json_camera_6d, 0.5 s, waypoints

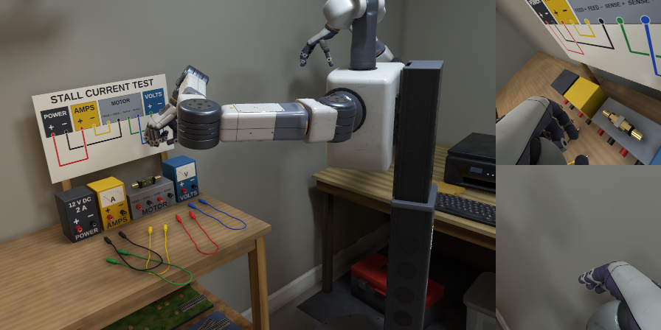R 274 -406 1736, 6 94 35, -90 -10 43, 96, tips 15 -12 123, 21 106 124, 4 106 125, -13 107 122, -28 104 102. L -255 -53 1314, 3 91 41, 94 -16 29, 11, tips 18 -28 106, 18 -65 107, 6 -43 74, -10 -40 66, -21 -39 60. Base. Camera 614, -6 -94 -35
{"right": {"position": [0.274, -0.406, 1.736], "rotation": [-0.438, 0.338, -0.833, -0.897, -0.104, 0.430], "gripper": 0.096, "thumb": [0.015, -0.012, 0.123], "index": [0.021, 0.106, 0.124], "middle": [0.004, 0.106, 0.125], "ring": [-0.013, 0.107, 0.122], "little": [-0.028, 0.104, 0.102]}, "left": {"position": [-0.255, -0.053, 1.314], "rotation": [-0.333, -0.376, 0.865, 0.943, -0.161, 0.293], "gripper": 0.011, "thumb": [0.018, -0.028, 0.106], "index": [0.018, -0.065, 0.107], "middle": [0.006, -0.043, 0.074], "ring": [-0.010, -0.040, 0.066], "little": [-0.021, -0.039, 0.060]}, "base": [0.000, 0.000, 0.000]}

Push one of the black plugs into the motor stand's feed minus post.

{"right": {"position": [0.274, -0.406, 1.736], "rotation": [-0.439, 0.338, -0.833, -0.897, -0.104, 0.430], "gripper": 0.096, "thumb": [0.015, -0.012, 0.123], "index": [0.021, 0.106, 0.124], "middle": [0.004, 0.106, 0.125], "ring": [-0.013, 0.107, 0.122], "little": [-0.028, 0.104, 0.102]}, "left": {"position": [-0.336, 0.107, 1.239], "rotation": [-0.613, -0.333, 0.717, 0.790, -0.258, 0.556], "gripper": 0.011, "thumb": [0.018, -0.028, 0.106], "index": [0.018, -0.065, 0.108], "middle": [0.006, -0.044, 0.074], "ring": [-0.010, -0.040, 0.066], "little": [-0.021, -0.039, 0.059]}, "base": [0.000, 0.000, 0.000]}
